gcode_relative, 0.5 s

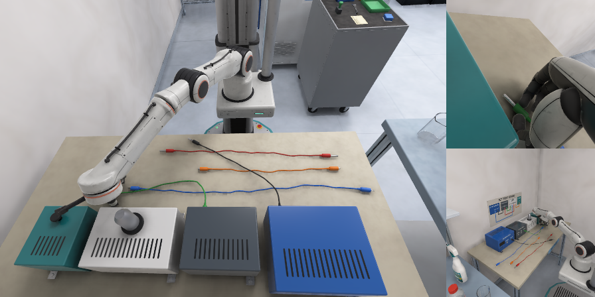R 654 -478 847, 9 -12 -99, -81 -58 0, 4, tips 24 47 154, 25 83 156, 9 61 103, -14 58 91, -30 56 83. Base. Camera 955 -2 1564, -58 -7 -81, -3 100 -6

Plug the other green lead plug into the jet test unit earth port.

G91 G1 X0.7 Y-2.1 Z0.0 A-7.3 B-4.8 C0.3 S0.0
M100 (thumb) 0.0 2.5 -0.3
M100 (index) 0.1 -2.8 -0.8
M100 (middle) 0.1 1.4 -5.9
M100 (ring) 0.1 0.1 -4.6
M100 (little) 0.1 1.7 -5.4
